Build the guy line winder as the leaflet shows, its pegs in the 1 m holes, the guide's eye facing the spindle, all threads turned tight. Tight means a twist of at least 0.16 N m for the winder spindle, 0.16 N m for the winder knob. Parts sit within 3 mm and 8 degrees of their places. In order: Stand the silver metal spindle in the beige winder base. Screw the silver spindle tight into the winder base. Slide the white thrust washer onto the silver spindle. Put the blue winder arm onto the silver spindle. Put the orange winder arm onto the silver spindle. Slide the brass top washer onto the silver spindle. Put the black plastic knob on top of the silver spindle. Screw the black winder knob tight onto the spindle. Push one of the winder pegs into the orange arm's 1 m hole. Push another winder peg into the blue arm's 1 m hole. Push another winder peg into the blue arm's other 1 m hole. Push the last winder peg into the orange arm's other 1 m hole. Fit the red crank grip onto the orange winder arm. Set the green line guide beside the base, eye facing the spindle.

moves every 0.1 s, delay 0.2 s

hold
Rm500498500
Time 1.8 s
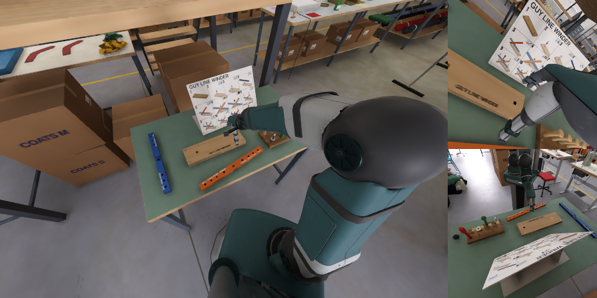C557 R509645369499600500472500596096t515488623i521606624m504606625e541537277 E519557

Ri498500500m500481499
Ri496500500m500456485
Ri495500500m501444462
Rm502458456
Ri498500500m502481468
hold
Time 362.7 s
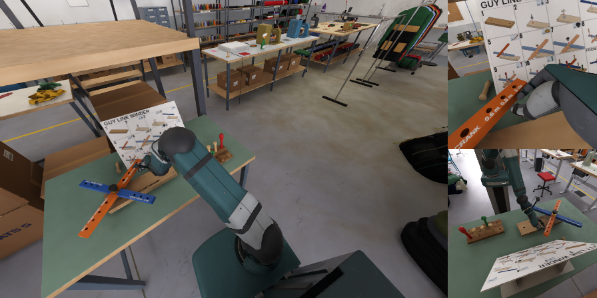C547 R380672377424564490487500599005t516532625i516561625m506544574e469571321 E475547

R504470499
R503463499
R501459500
R500461500
R500468500
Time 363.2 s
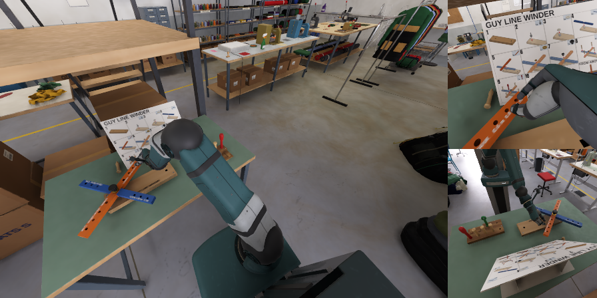C547 R382655377424564491488499599005t516532625i516561625m506544574e476561316 E475547

R500478500
R499486500
R499493500
hold
hold
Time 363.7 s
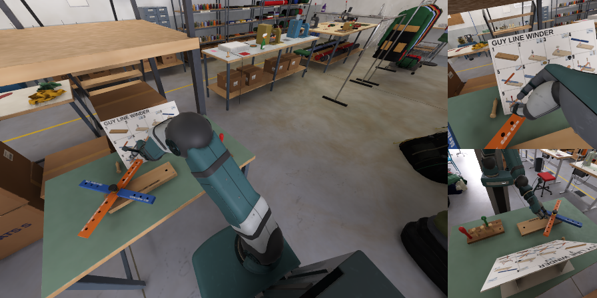C547 R382644377424564491488500599005t516532625i516561625m506544574e480556313 E475547

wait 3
R500500499
hold
R500499500
hold
hold
R500500500 B498500497
B494500487
B487500472
R501499500 B480501458
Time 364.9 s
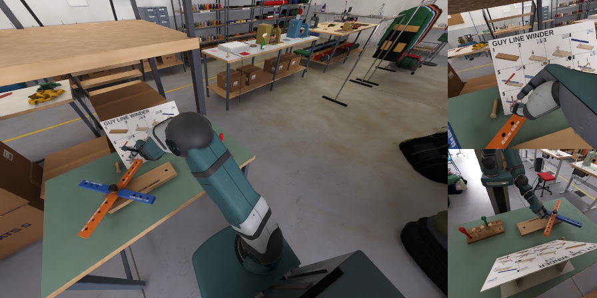C547 R382644377424564491488500599005t516532625i516561625m506544574e481556313 E475547

R502499500 B474501446
B470502439
R501500501 B466502432
B464502429
B464502427
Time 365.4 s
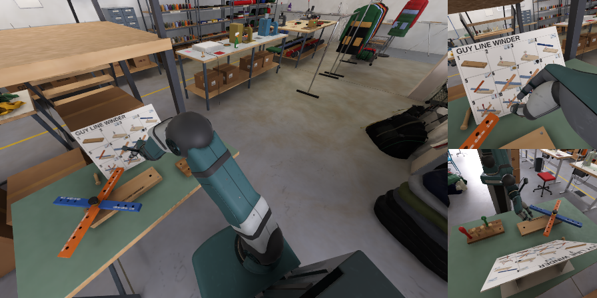C547 R382644377424564491488500599005t516532625i516561625m506544574e483556312 E475547

B466502429
B469502435
B473502444
R500500500 B478501456
R499500500 B484501469
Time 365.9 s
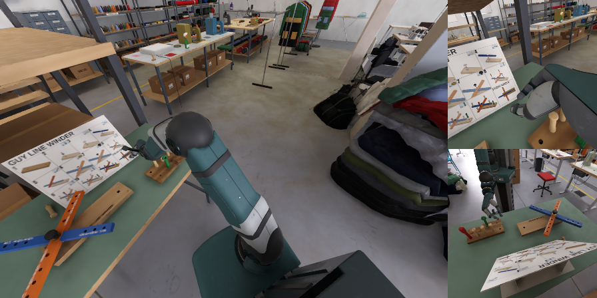C547 R382644377424564491488500599005t516532625i516561625m506544574e482556313 E475547

B491501483
R499501500 B500500493
B513500492
B528500484
B542499475
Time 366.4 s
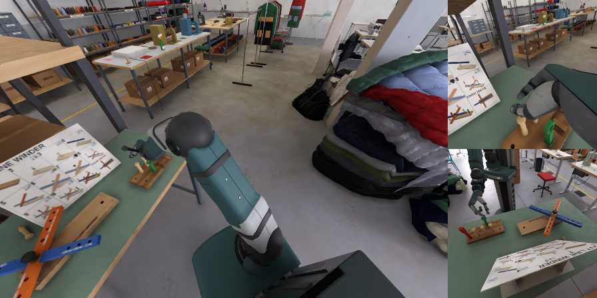C547 R382644377424564491488499599005t516532625i516561625m506544574e480556315 E475547

B551499468
R500501502 B556498465
B557498465
B554499468
B545499474
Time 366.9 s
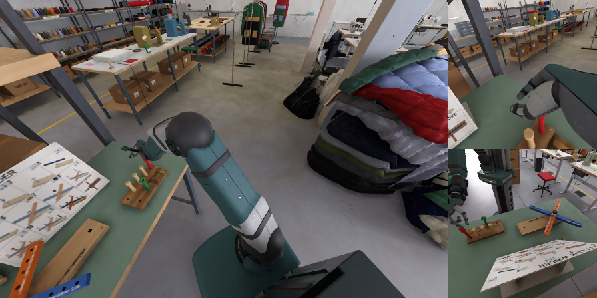C547 R382644377424564491488499599005t516532625i516561625m506544574e480556317 E475547

B533499479
R501498498 B518500489
B506500500
R501498497 B503500511
B505500522
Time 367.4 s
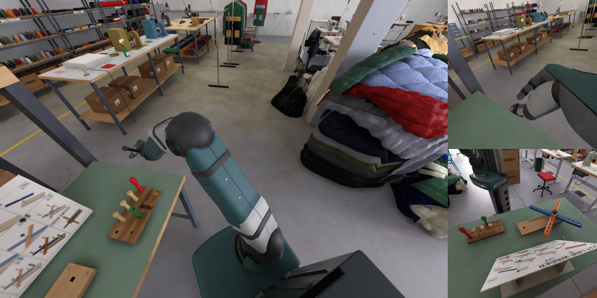C547 R382645376424564491488500599005t516532625i516561625m506544574e480556312 E475547

R499501501 B509500532
B512500541
B514501549
R500500499 B516501557
B518501564
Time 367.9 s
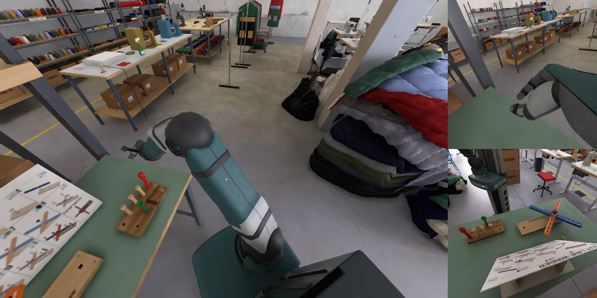C547 R381644376424564491487500599005t516532625i516561625m506544574e479556312 E475547

B520501570
R499500500 B522501574
B523502577
B523502580
R500500499500500500500 B523502579
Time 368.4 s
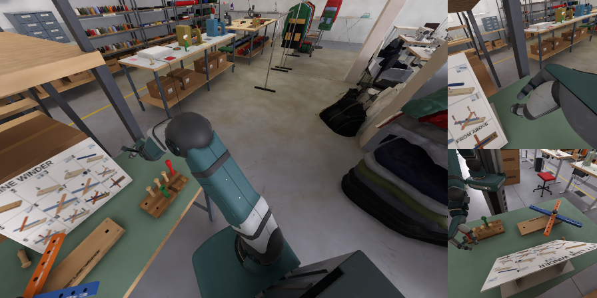C547 R381644376424564490487500599005t516532625i516561625m506544574e478556312 E475547

B522502576
B522502574
B521502570
B519501565
B517501558
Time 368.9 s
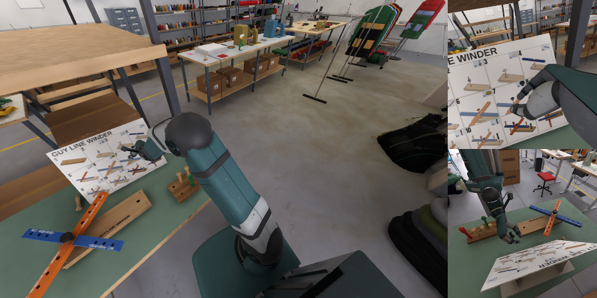C547 R381644376424564490487500599005t516532625i516561625m506544574e478556312 E475547

R501499500 B515501552
B512501544
B509501534
R501499500 B507501523
B504501513
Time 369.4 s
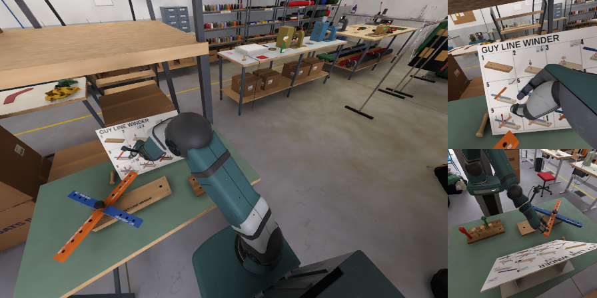C547 R381644376424564490487500599005t516532625i516561625m506544574e480556312 E475547

R501500501
hold
hold
hold
R498502500503498498500 B500500500
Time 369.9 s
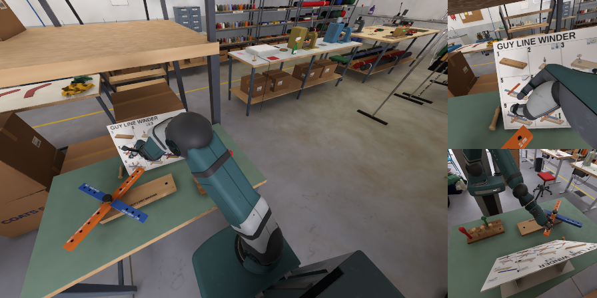C547 R382644377424564491488500599005t516532625i516561625m506544574e480556313 E475547

R496503498506495495500t500499500i500501500
R493505497509492493500
R491507497511490491500
R491507497511490491500
R491507497511490491500t500499500i500501500
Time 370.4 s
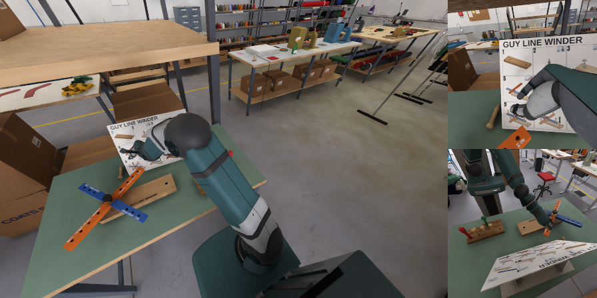C547 R380646376430571491478491597006t515532625i516562625m506544574e478557313 E475547

R491508496512489491500
R491507496512489491500
R491507496512489491500
R491507496511489491500t500499500i500501500
R491507496511490491500
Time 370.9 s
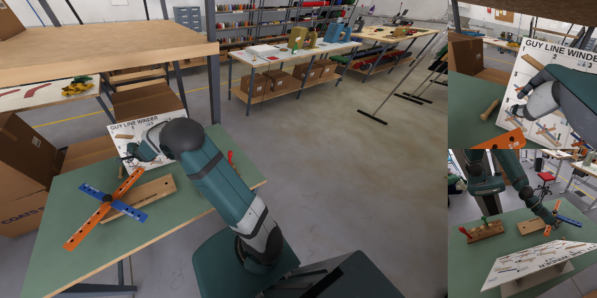C547 R375651374445584496457476587007t515531625i516562625m506544574e475560314 E475547

R491507496512489492500i499502500
R491508496512489492500
R490507496512489492500t500499500
R491507495512489492500
R491508495512489492500i500501500
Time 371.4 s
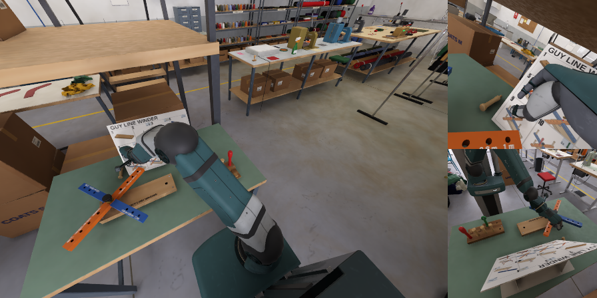C547 R371655373460591506436467569009t515530625i515564625m506544574e471564314 E475547

R491508496511489492500
R491508496511489492500t500499500
R491508495512489492500i500501500
R492508495512489493500
R492509495512489493500i500501500
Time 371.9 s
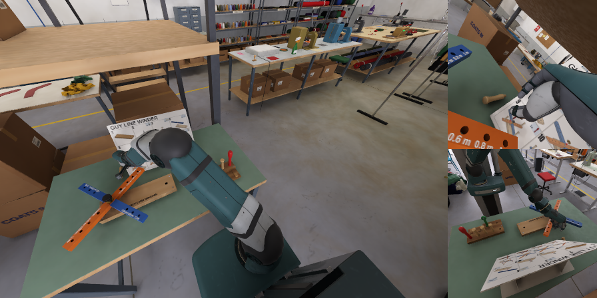C547 R366660371472594520418466546010t515529625i515564625m506544574e467568314 E475547

R491508495512489492500t500499500i500502500
R491508495512489492500
R492509495512489493500
R492508496512489493500
R492509495512489493500t500499500
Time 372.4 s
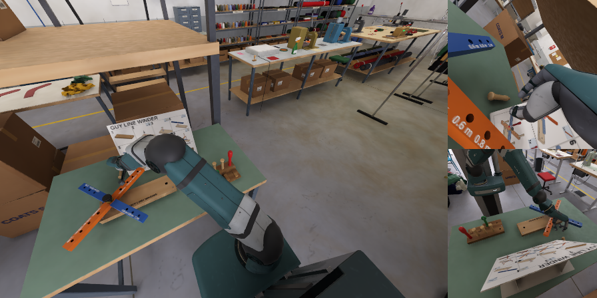C547 R362664369479591536406471520012t515528625i515566625m506544574e463572313 E475547

R492508495512489493500
R492509495512489493500t500499500i500501500
R492509496513489493500
R492509496513488493500t500499500
R493509495512489493500
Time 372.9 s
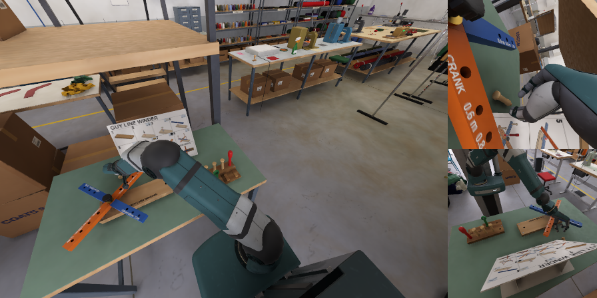C547 R358669367481583553402482493014t515527625i515567625m506544574e459577312 E475547

R493509495512489494500t500499500i499501500
R493509495513489494500
R492509496513489493500t501499500i500501500
R492509496513489493500t500499500i500501500
R493510496512489494500t500499500i500501500
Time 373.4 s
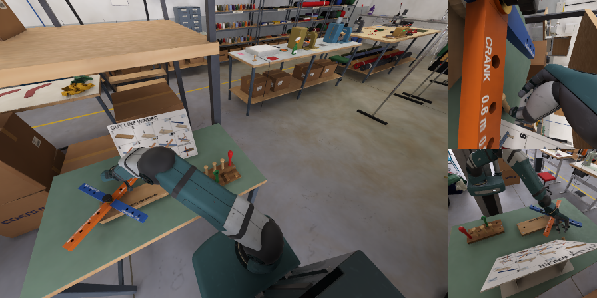C547 R354673365478571567405499470015t515526625i515568625m506544574e456582311 E475547

R492511499512489494500i500501500
R492514502511491494500
R493512507507495497500
R495509509503499499500
R498505507
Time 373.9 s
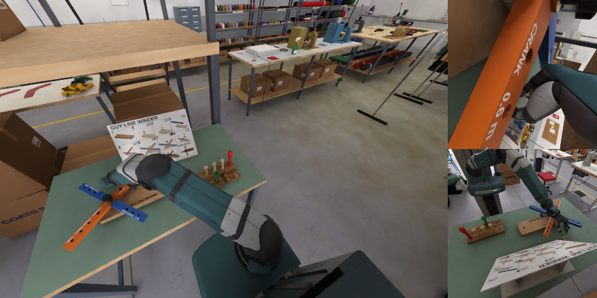C547 R349680366472558576413518454016t515525625i515569625m506544574e452589312 E475547

hold
hold
hold
R499493499
R497486498
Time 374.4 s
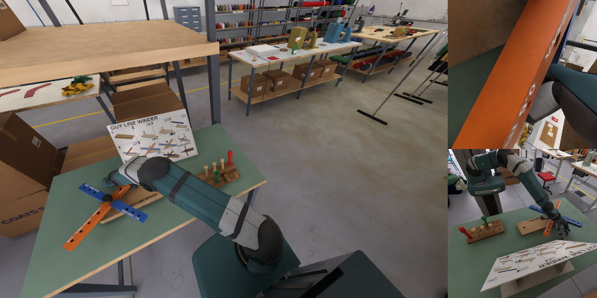C547 R348681368472557577413519455016t515525625i515569625m506544574e452592312 E475547

R495476496500499500500
R492468494
R485467489500498500500
R478471484500497500500
R474485481500496500500
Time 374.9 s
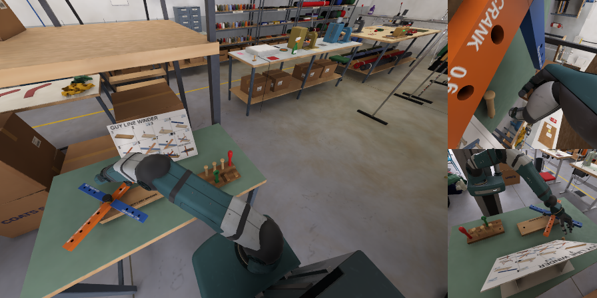C547 R344668365470557577414519453016t515525625i515569625m506544574e453586310 E475547

R475497481500496500500
R481500485500497500500
R487498490
R494497495500499500500
hold
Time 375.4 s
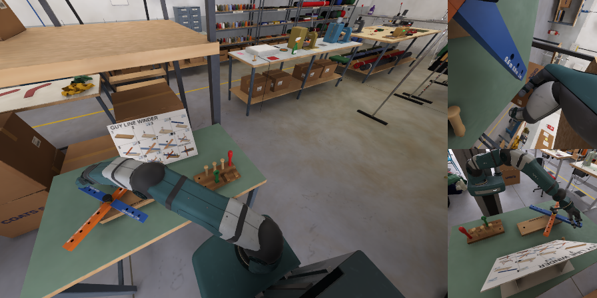C547 R332664357466557575417519448016t515525625i515569625m506544574e449591306 E475547

R500500499
hold
R501500500
R506501503500501501500
R514502506500502501500
R524500509499503502500
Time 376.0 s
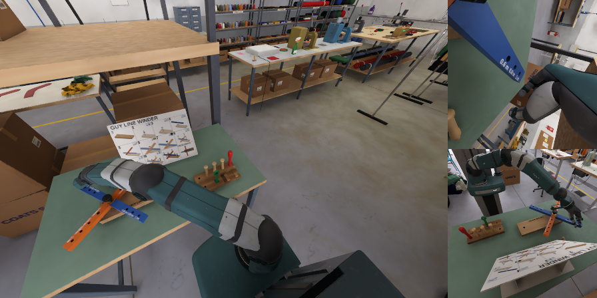C547 R333664357466557575417519448016t515525625i515569625m506544574e450591306 E475547

R532501512499505503500
R532516513499505502500
R526532512499504501500
R515537512499503501500
R507533512499503501500
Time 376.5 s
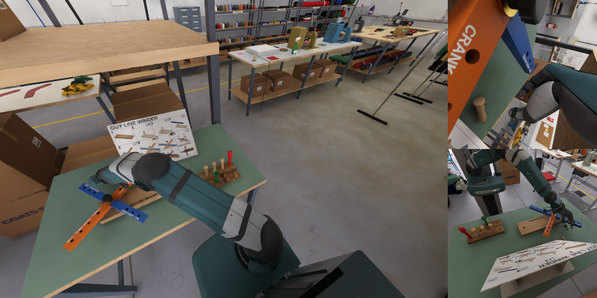C547 R347671362469557576413515454016t515525625i515569625m506544574e454583309 E475547

R502522512500502500500
R499512511
R499505506
hold
R500500500
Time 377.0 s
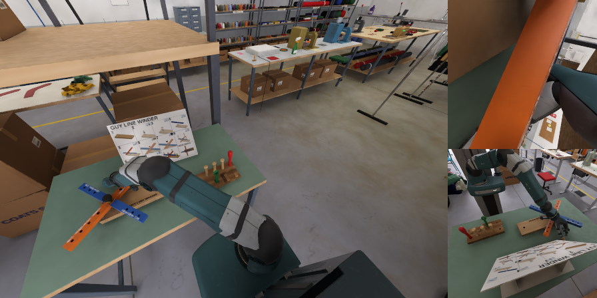C547 R349682368472557577411514456016t515525625i515569625m506544574e452591312 E475547

hold
hold
R498502504500501500500
R497505507
R497507509500501500500
R497507510500501500500
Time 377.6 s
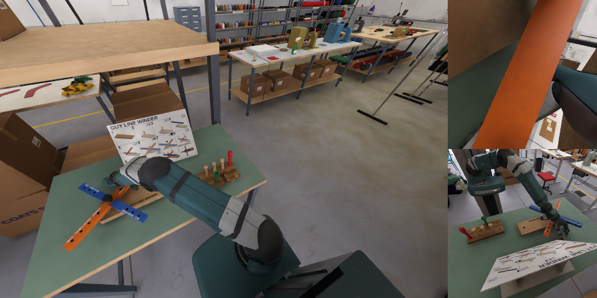C547 R348683369472557577411514457016t515525625i515569625m506544574e451593313 E475547

R497507510500501500500
R497506509500501501500
R498505507
R498504506500501500500
hold
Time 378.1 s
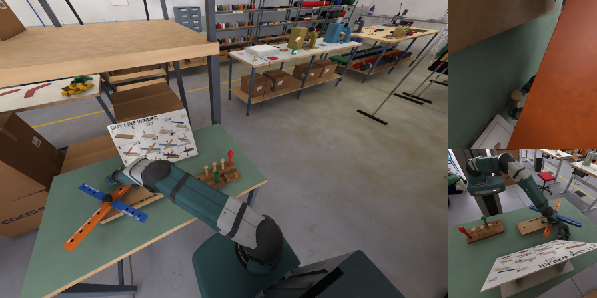C547 R346686374473557577410514459016t515525625i515569625m506544574e450599315 E475547

hold
R500500500
R500500500t500506500i500495500
hold
Rt500506500i500495500
Rt500505500i500495500
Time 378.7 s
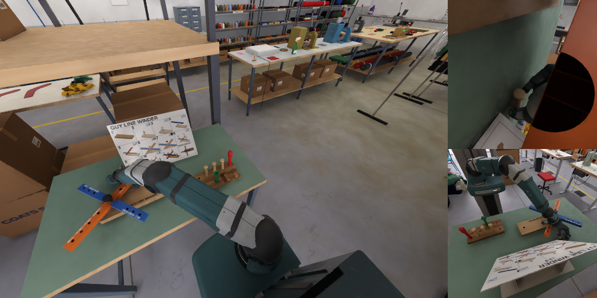C547 R346687375474558577410514459013t515527625i515567625m506544574e450601316 E475547

Rt500505500i500495500
Rt500505500i500495500
Rt500502499i500497499
Rt501508497i501492497m500500498
Rt501513495i502487495m500500497
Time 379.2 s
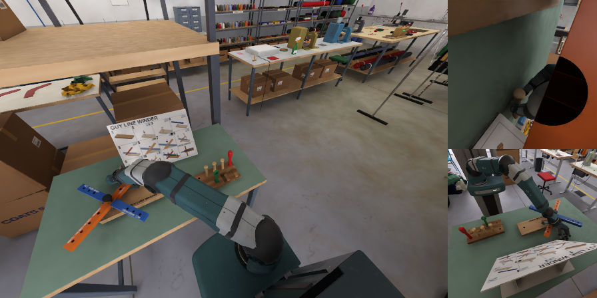C547 R346687375474558577410514459005t515533625i515562626m506544574e450601316 E475547

Rt501515495i502486495
Rm500500497
Rm500500497
Rm500500497
Rm500500497
hold
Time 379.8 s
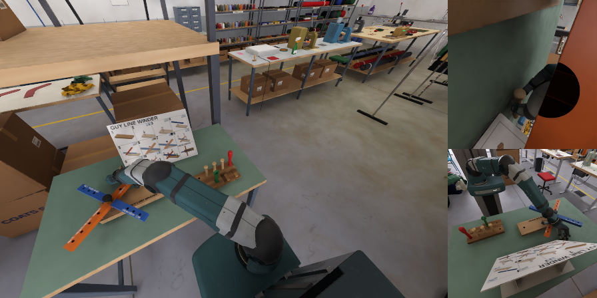C547 R346687375474558577410514459003t515534624i516560625m506544570e450601316 E475547

R501497497m500500497
R503493492500499500500
R505486487m500500497
R506478485500499500500
R505468488499499500500
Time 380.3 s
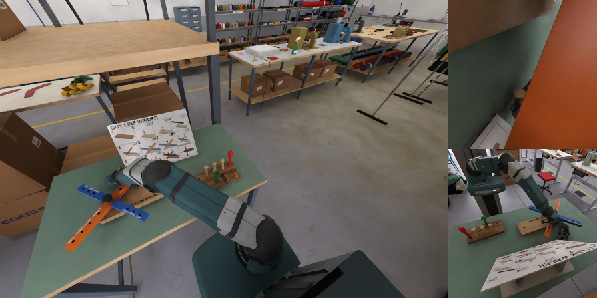C547 R347684372473558577410514458003t515534624i516560625m507544565e451596314 E475547

R505460493498501501500m500501498
R505458497494504502500
R507460500490508503500
R508464502487510504500
R509469502486511505500
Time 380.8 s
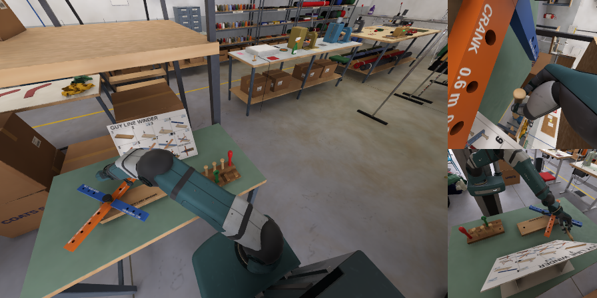C547 R350664368475563573408507462004t515534624i516560625m507545563e457579311 E475547

R509473502486511505500
R509478503487511505500
R509482503487511505500
R509485502487512505500
R509488502487512505500
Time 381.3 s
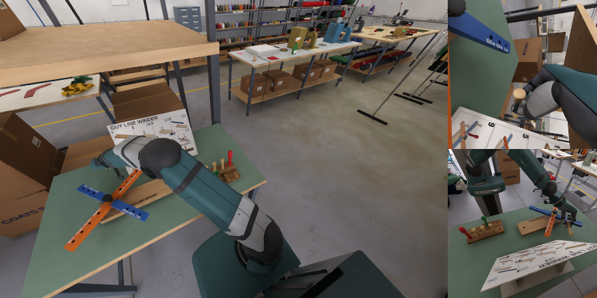C547 R355651368482578560402491482004t515534624i516560625m507545563e463570310 E475547

R509491503487512505500
R509494503487512505500
R510495502488512505500
R510496502488511506500
R509497502488512506500
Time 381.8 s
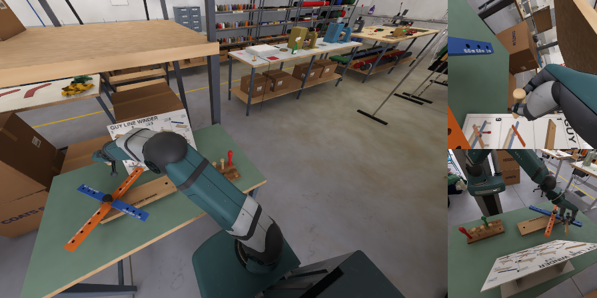C547 R360647368485589542402480508004t515534624i516560625m507545563e467566310 E475547

R509498503488512505500
R510499503488512505500
R510499502488512506500
R510500502488512506500
R510500502488512505500
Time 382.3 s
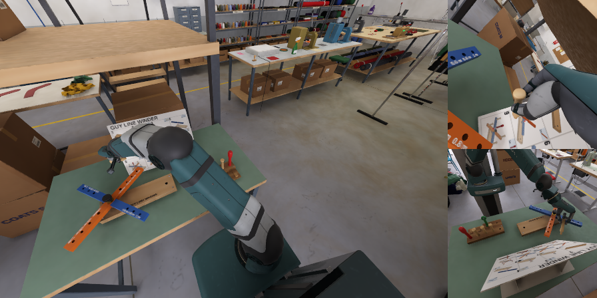C547 R365646369482595524410474534004t515534624i516560625m507545563e470563310 E475547

R510500502488512505500
R510501503488512506500
R510501503488513506500
R510501502488512506500
R510501502488512505500
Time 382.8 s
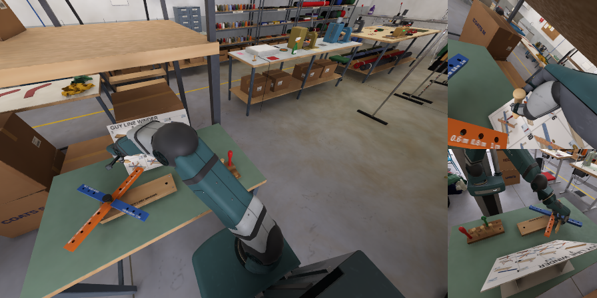C547 R371647369474596505425477562004t515534624i516560625m507545563e473560311 E475547

R511502502488512505500
R511501502489512506500
R511501502489513506500
R510501502489513506500
R510500502489513506500
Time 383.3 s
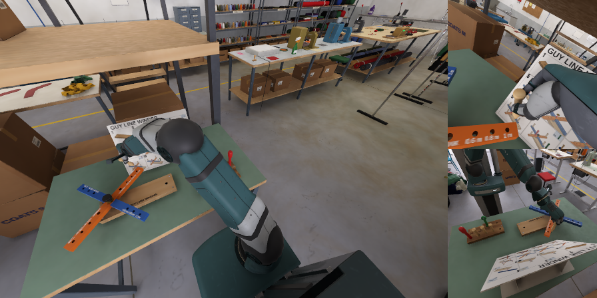C547 R375647370464593492442484580004t515534624i516560625m507545563e476558311 E475547

R510499502489513506500
R511500501489512506500
R511505501489512506500
R508509502492509504500
R504513501496504502500
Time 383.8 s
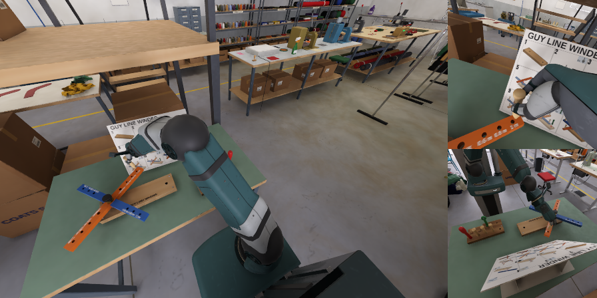C547 R380648370451585483464498593004t515534624i516560625m507545563e479556311 E475547

R501511500
R500506500500500500500t502514496
hold
hold
hold
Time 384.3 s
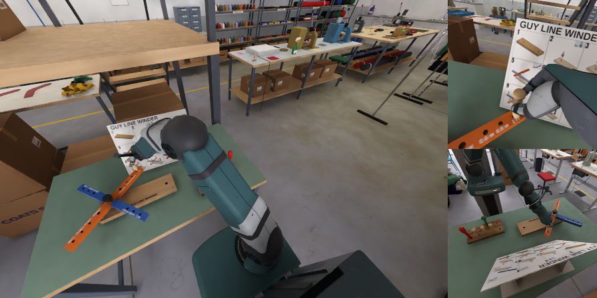C547 R381652370448584482468500595004t515534624i516560625m507545563e478557312 E475547

R498500501
R496502501
R495503501
R496503501
R498504501
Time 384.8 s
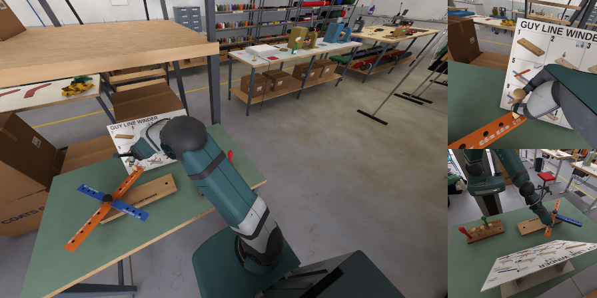C547 R380653370448584482468500595004t515534624i516560625m507545563e477558313 E475547

R499505500
R500505500
R500505500
R500505500
R500505500
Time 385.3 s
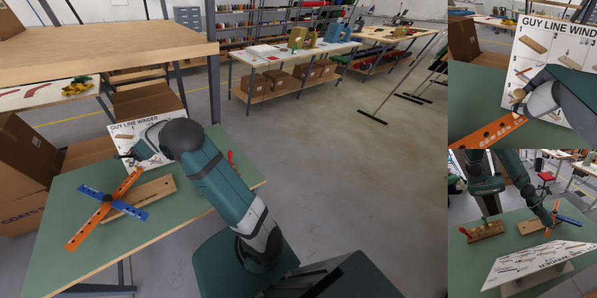C547 R379655371448584482468500595004t515534624i516560625m507545563e476559313 E475547

R500506500
R500506500
R500505500
R500504500
R501503500
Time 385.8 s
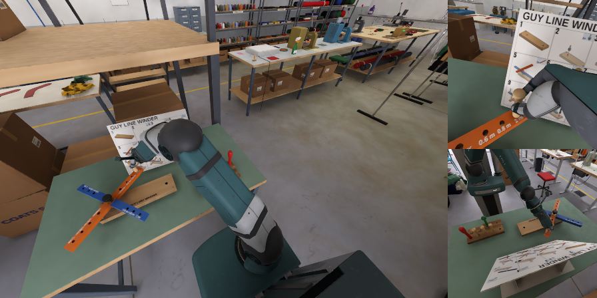C547 R379658371448584482468500595004t515534624i516560625m507545563e474561314 E475547

hold
hold
R495500501
R490499503500499500500
R485499504
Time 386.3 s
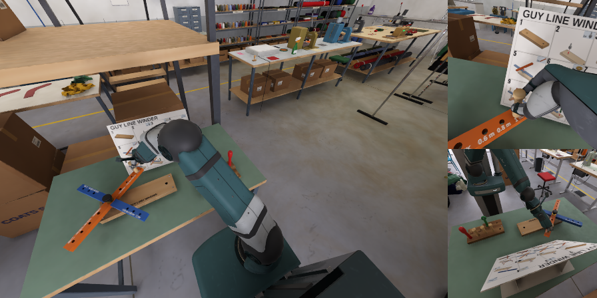C547 R378659371448584482468500595004t515534624i516560625m507545563e474562315 E475547

R481499505500499500500
R477500504500498500500
R474500503500498500500
R473500501500498500500
R473500500500498501500
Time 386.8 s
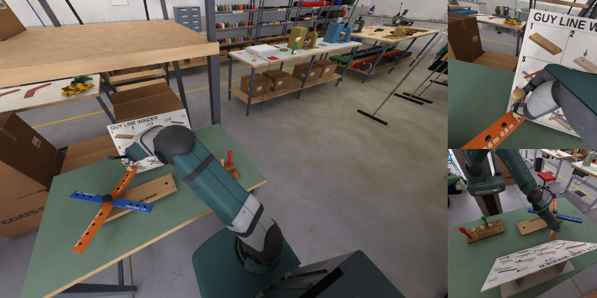C547 R367659373449584480465501594004t515534624i516560625m507545563e468568316 E475547

R474500498501498501500
R474499496501497501500
R474499494500497500500
R475500493500497500500
R478500493
